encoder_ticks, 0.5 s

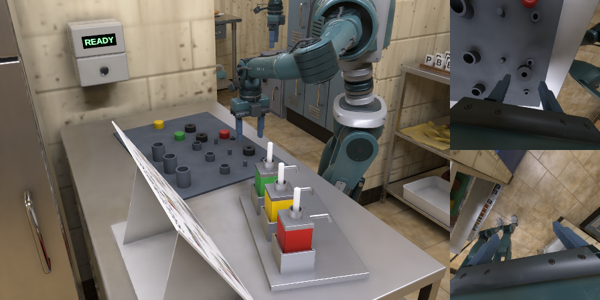R joints -4 102 5 124 100 -84 34, 332 -380 1088, 0 0 -100, 0 -100 0, 110. L joints 76 83 -98 133 73 -75 -1, 298 319 951, 0 1 -100, -80 -60 0, 58. Torso joints 485. Base. Camera 74 1440 1475, 24 -86 -45, -97 -25 -2
2003,3206,2102,3459,3187,1091,2439,110,2910,2988,928,3556,2876,1192,2037,58,485,0,0,2048

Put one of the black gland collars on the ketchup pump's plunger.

2002,3206,2103,3459,3188,1092,2439,110,2886,2978,917,3538,2851,1224,2039,58,485,0,0,2048
